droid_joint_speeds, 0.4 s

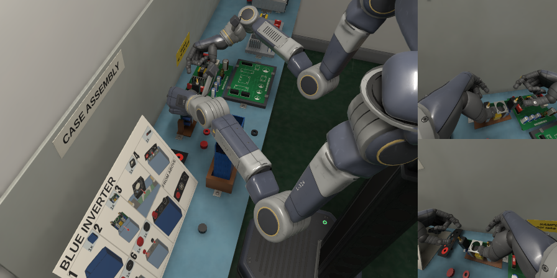R joints 2 18 32 80 48 -79 -19, 529 -216 178, 7 73 -68, 100 -5 5, 24, tips 15 20 124, 15 74 126, 7 44 74, -10 40 66, -22 39 60. L joints 17 24 -61 80 18 -33 63, 529 -106 178, 7 -73 -68, -100 -5 -5, 24, tips 15 -20 124, 15 -74 126, 7 -43 75, -10 -40 66, -21 -39 59. Torso joints 688. Base. Camera 253 622 950, 16 -59 -79, -96 -29 2

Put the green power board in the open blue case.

[0.03, 0.03, 0.01, -0.11, 0.00, 0.03, -0.08, 0.75, 0.000, 0.000, 0.000, 0.000, 0.000, 0.000, 0.000, 0.000, 0.000, 0.000, 0.000, 0.000, 0.000, 0.000, 0.000, -0.08, 0.03, 0.02, -0.11, -0.01, 0.08, 0.04, 0.75, 0.000, 0.000, 0.000, 0.000, 0.000, 0.000, 0.000, 0.000, 0.000, 0.000, 0.000, 0.000, 0.000, 0.000, 0.000, 0.000, 0.000, 0.000, 0.000]
